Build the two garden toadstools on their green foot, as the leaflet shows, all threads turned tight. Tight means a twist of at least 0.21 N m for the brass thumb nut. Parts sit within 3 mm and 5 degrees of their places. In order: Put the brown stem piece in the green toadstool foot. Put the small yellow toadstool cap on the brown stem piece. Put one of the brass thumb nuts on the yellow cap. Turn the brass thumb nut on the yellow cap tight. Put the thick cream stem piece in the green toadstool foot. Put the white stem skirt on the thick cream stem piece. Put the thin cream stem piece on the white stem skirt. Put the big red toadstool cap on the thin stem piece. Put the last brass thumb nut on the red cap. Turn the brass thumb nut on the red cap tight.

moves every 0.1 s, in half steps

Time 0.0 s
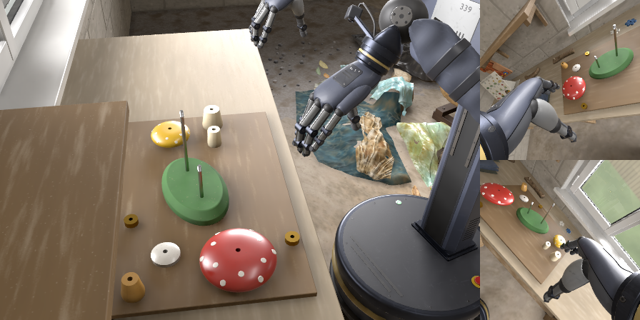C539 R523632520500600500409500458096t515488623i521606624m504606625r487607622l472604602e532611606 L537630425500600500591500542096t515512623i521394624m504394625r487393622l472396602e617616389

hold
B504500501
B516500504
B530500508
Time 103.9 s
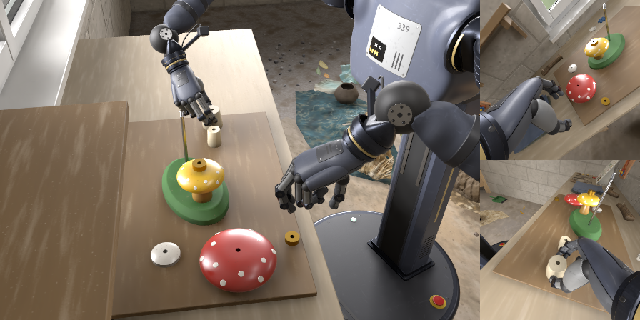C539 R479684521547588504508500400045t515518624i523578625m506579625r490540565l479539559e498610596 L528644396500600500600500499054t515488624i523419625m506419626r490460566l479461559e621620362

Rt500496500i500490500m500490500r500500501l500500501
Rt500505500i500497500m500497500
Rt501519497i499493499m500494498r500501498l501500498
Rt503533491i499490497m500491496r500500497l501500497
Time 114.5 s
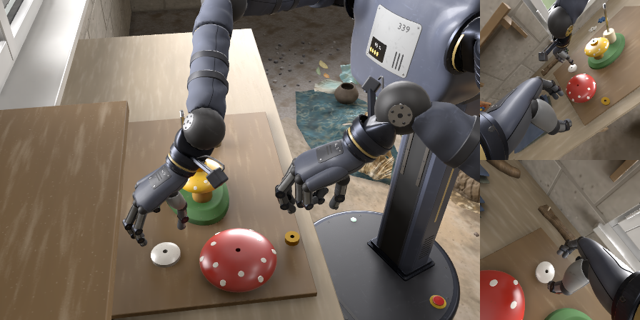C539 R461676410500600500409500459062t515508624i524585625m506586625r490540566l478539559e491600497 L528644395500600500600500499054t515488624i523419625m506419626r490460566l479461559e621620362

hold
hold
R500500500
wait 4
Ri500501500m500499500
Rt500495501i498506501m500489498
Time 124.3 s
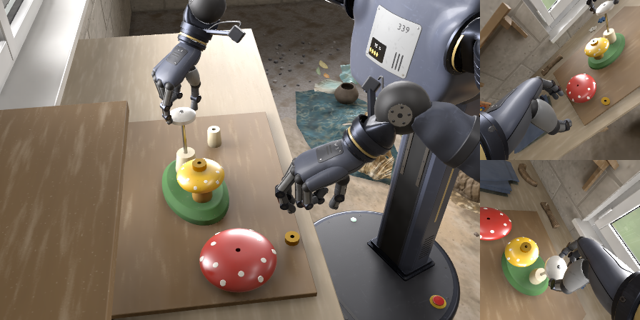C539 R468647466503600497429500430034t515513624i515580626m506544565r490542558l478541552e484585565 L528644395500600500600500499054t515488624i523419625m506419626r490460566l479461559e621620362

R498514504487500487500
R497514503487500487500
R497514503488500489500
R498514501488500489500
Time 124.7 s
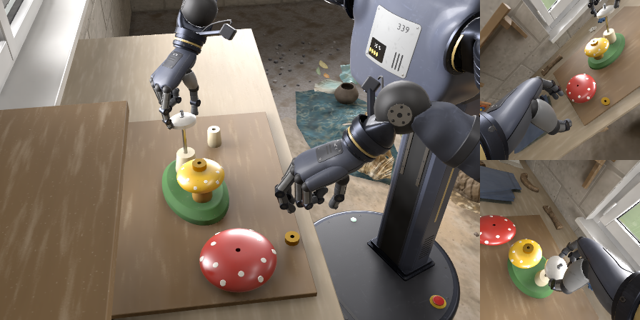C539 R468650466512599487429500430034t515513624i515580626m506544565r490542558l478541552e484590570 L528644395500600500600500499054t515488624i523419625m506419626r490460566l479461559e621620362

R498514501488500489500e503512513
R498514501487500487500
R497514503487500487500
R500522503488500489500
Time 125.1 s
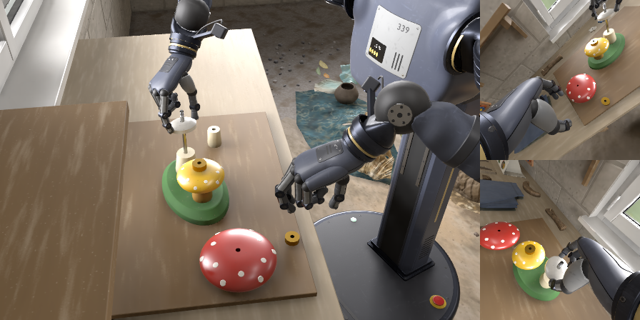C539 R468653467521595478429500430034t514513624i515580626m506544565r490542558l478541552e485593573 L528644395500600500600500499054t515488624i523419625m506419626r490460566l479461559e621620362

R500532503491500492500
R498542501495500494500
R500550500
R502552499
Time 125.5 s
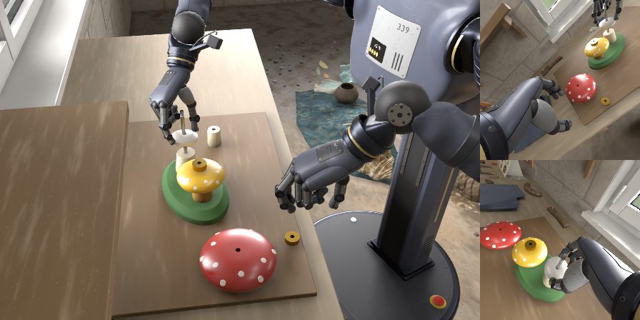C539 R467661467525593474429500430029t515517624i515579626m506544565r490542558l478541552e485598574 L528644395500600500600500499054t515488624i523419625m506419626r490460566l479461559e621620362

R501548502t501505500i501490499r500501499e495512491
R503536503i501490499
R501524502i500492499
Rt499501500i500498500r500499500
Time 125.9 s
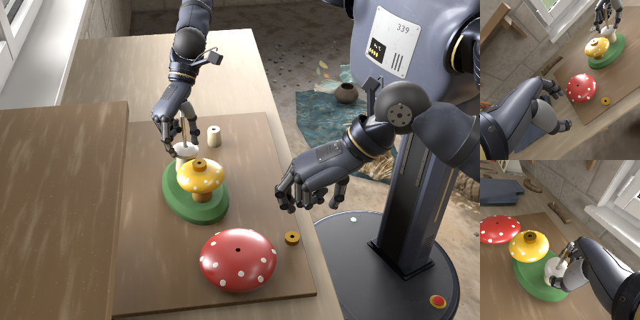C539 R467669466525593474429500430028t516519625i515578626m506544565r490543557l478541552e484601573 L528644395500600500600500499054t515488624i523419625m506419626r490460566l479461559e621620362

R503508503t499499500i500501500
Rt499498500i501503500
R501508502t499496500i500503500
Rt499495500i500504500
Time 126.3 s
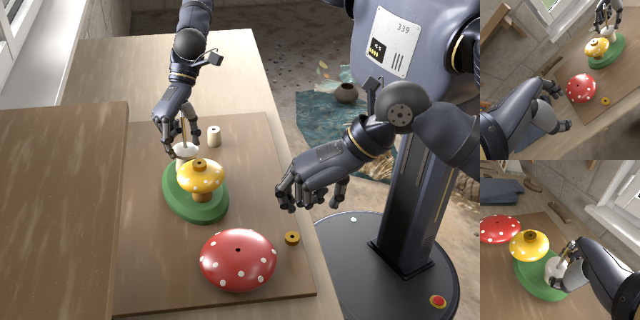C539 R468669467525593474429500430031t516517624i515581626m506544565r490542558l478541552e484601573 L528644395500600500600500499054t515488624i523419625m506419626r490460566l479461559e621620362

Rt499487500i500509500m500499504r500499504l500499502
Rt499487500i500507500m500500506l501497503
Rt499492500m500500506l501498504
Rt500499500m500500505r500500502l501498503
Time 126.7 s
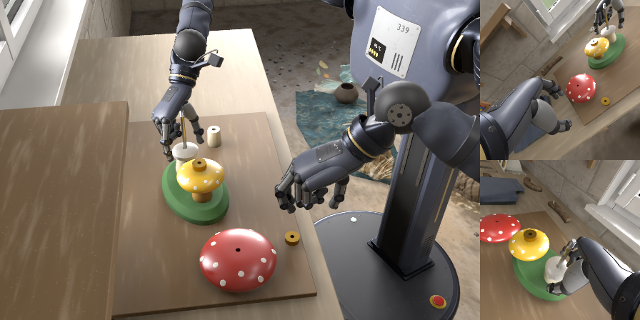C539 R468670467525593474429500430049t515503625i515590626m506544570r490540561l479539555e484601573 L528644395500600500600500499054t515488624i523419625m506419626r490460566l479461559e621620362

Rr500500502l500500502
Rm500500502r500500502l500500502
Rr500500502
Rm500500501r500500502l500500502
Rr500500502
R497498503 L498500504
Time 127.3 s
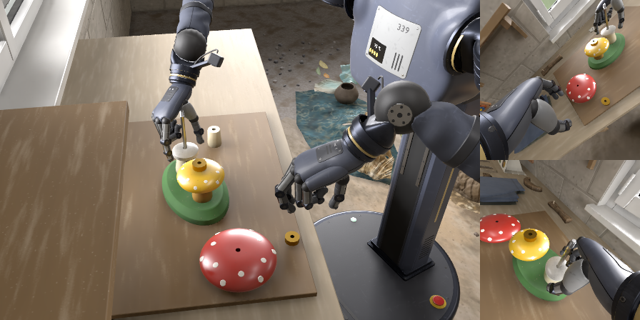C539 R468670467525593474429500430047t515504625i515590626m506543574r490540565l478539559e484601573 L528644395500600500600500499054t515488624i523419625m506419626r490460566l479461559e621620362

R486492514 L491500520500504500500
R472484529 L482500544500510500500
R461472540 L471502568500516500500
R457458546 L464506585500520500500
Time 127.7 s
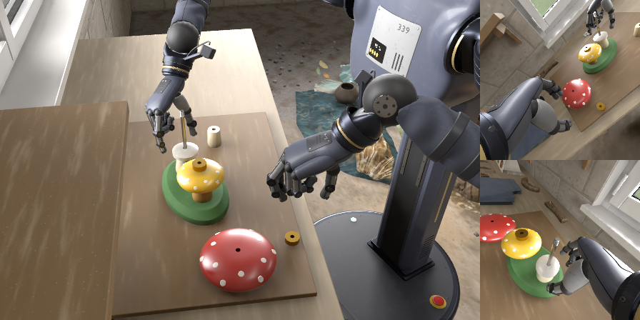C539 R464668471525593474429500430047t515504625i515590626m506543574r490540566l478539559e486600577 L525644402500600500600500494054t515488624i523419625m506419626r490460566l479461559e613622362

R465444545504498505500 L461508590500522500500
R472434541508498509500 L460510593500524500500
R478424542513496513500e519472526 L462514592500524500500
R482418544518494516500e518468522 L462514592500522500500
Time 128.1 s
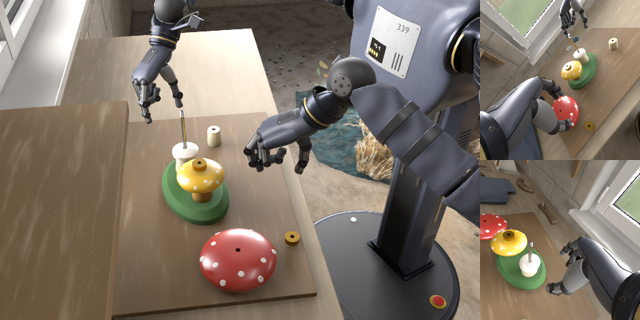C539 R455653482520596480430499429047t515504625i515590626m506543574r490540566l478539559e490596584 L515646424501600500597499474054t515488624i523419625m506419626r490460566l479461559e593627367

R485414544520494517500e517468517 L461516590501522502500
R486416546517494517500e518474519 L460520593501524502500
R484424547517494517500e518478519 L461522590500524500500
R483436548516494516500 L461522590500522500500
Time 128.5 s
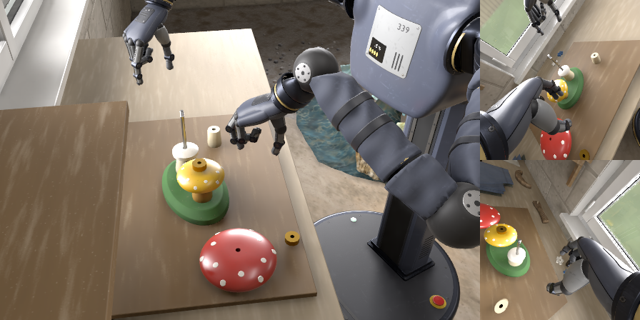C539 R451635493507600493433500426047t515504625i515590626m506543574r490540566l478539559e494590589 L506651444501600500590499457054t515488624i523419625m506419626r490460566l479461559e575630375

R483458542513496513500 L461524590500522503500
R488478533508498509500 L462528592501524502500
R494492518504498505500 L462530589501524502500e442510556
L462532586501522502500
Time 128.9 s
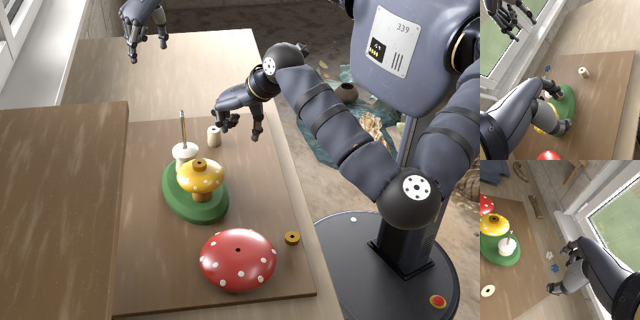C539 R448629500500600500435500424047t515504625i515590626m506543574r490540566l478539559e497590592 L497657465501600500581500442054t515488624i523419625m506419626r490460566l479461559e561633388

R499500498 L462534586501522502500
L464536585500522500500
L464540585500524500500
L464542585501524502500
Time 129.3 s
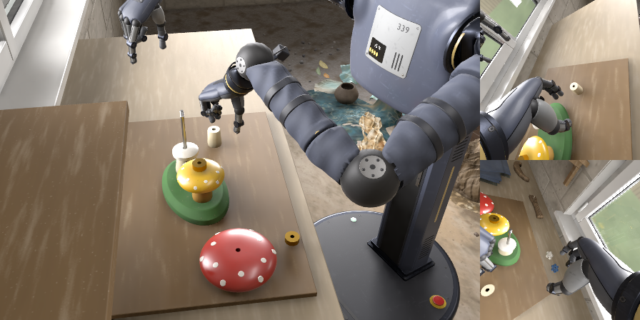C539 R448629500500600500435500424047t515504625i515590626m506543574r490540566l478539559e496590591 L489665483501600500570499429054t515488624i523419625m506419626r490460566l479461559e550636403

L467544579501522502500e467508567
L471544571501520502500e469488554
L478536552501514502500e474474537
L486526533501510502500e482476523
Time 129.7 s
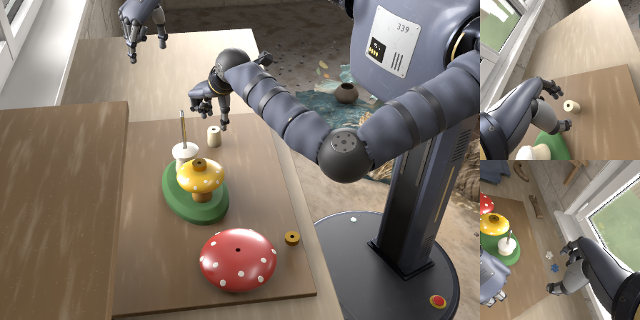C539 R448629500500600500435500424047t515504625i515590626m506543574r490540566l478539559e496589591 L483674499501600500559499419054t515488624i523419625m506419626r490460566l479461559e543634415

L492512515e491486510
hold
hold
hold
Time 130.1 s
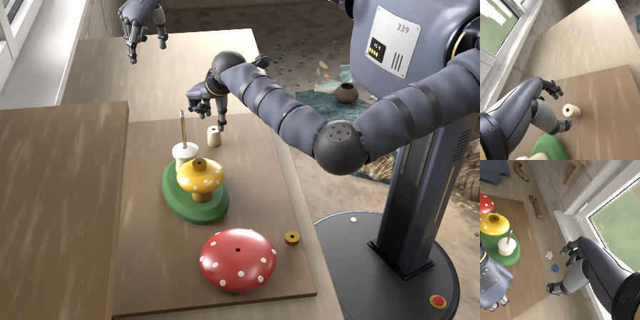C539 R448629500500600500435500424047t515504625i515590626m506543574r490540566l478539559e496590591 L482676501500600500557500418054t515488624i523419625m506419626r490460566l479461559e541632417

hold
hold
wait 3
L500522500e500498500
L502544499t500495500i500504500m500504500e500498497
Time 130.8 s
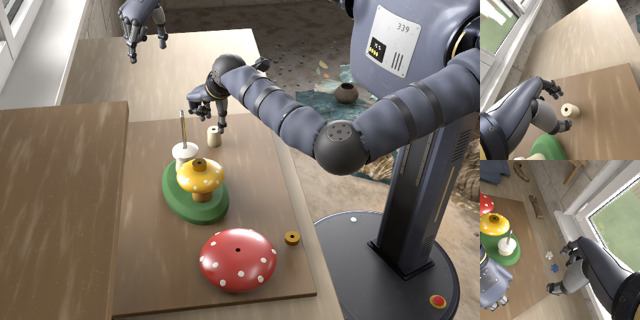C539 R448628500500600500435500424047t515504625i515590626m506543574r490540566l478539559e496589591 L482679501500600500557500418054t515488624i523419625m506419626r490460566l479461559e542632416

L502548499i500505500m500505500e502504499
L500540500t500495500i500505500m500505500e503512503
L501524502t500500501i501500500m500501500e502514506
Lt500492500i500504500m500504499r500500499l500500499
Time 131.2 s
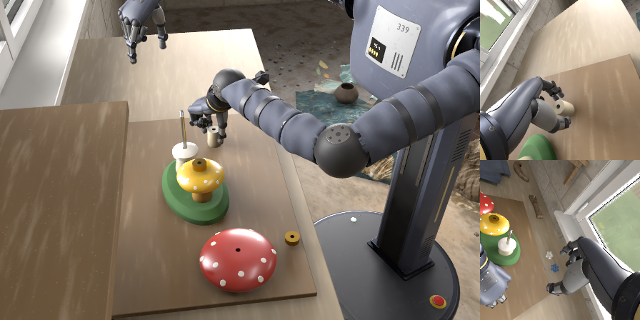C539 R448629500500600500435500424047t515504625i515590626m506543574r490540566l478539559e496590591 L482686501500600501557500418044t515483625i524423625m506424625r490460566l479461559e542634417

Lt500498500i500502500m500502500r500500501l500500501
Lt500493499i499505500m500505499r500500499l500500499
Lt501483496i499510498m500510498r500500497l500500498
Lt502472491i499515496m500515495
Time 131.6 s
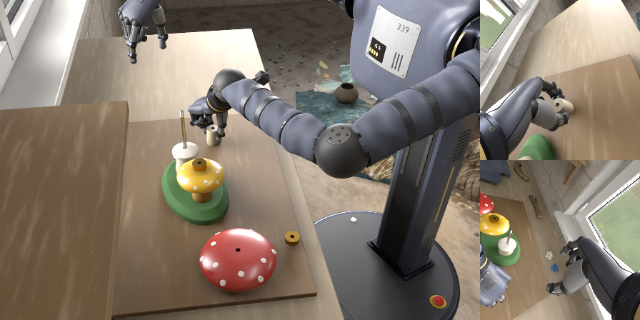C539 R448629500500600500435500424047t515504625i515590626m506543574r490540566l478539559e496590591 L482686501500600500557500418027t516473623i523431625m506431624r490460564l479461558e542634417

Lt503472490i499514496m500514495r500500497l501500497
Lt502472490i498515496m499515495r500500497
Lm499516495l501499498
Li498515496r500500497l500500498
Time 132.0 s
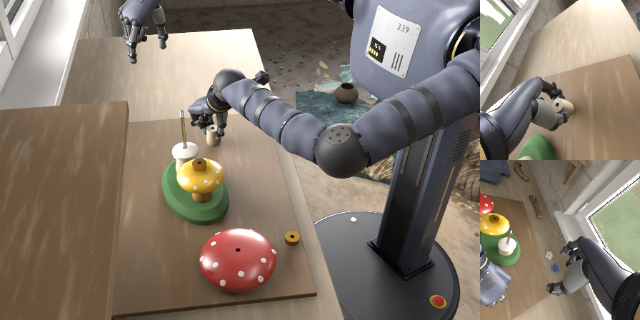C539 R448629500500600500435500424047t515504625i515590626m506543574r490540566l478539559e496590591 L482686501500600500557500418025t516472623i523432624m505432624r490460561l479460555e542634417

Lt503471489l500500498
Lr500499497l500500498
L499498498
L500482497
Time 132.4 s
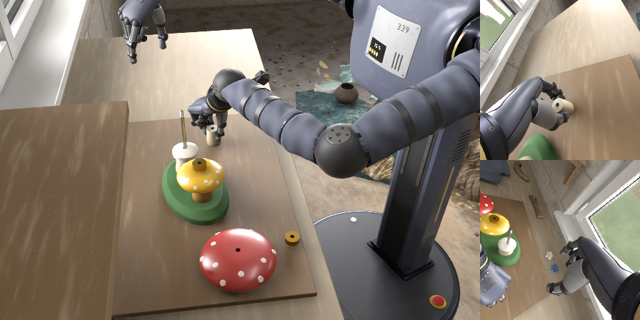C539 R448629500500600500435500424047t515504625i515590626m506543574r490540566l478539559e496590591 L482686501500600500557500418025t516472624i523432625m505432625r490459558l479460553e542634417

L498460494500496500500r499499499l500499499
L493438485500490500500
L490424475500484500500e493454480
L487416466500480500500t502471489r500499499l500499499e493430472
